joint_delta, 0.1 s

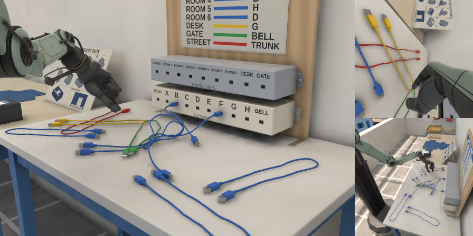R joints -55 32 63 -34 -64 -8, 577 480 75, 43 -47 -77, 58 80 -15, 16, tips 19 32 149, 20 80 150, 8 52 89, -13 48 80. Torso joints 757. Base. Camera 96 -609 366, 53 80 -27, 83 -56 -2

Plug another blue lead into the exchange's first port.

R427483468346474694499t500500500i501500500m500500500r500500500 B500500500
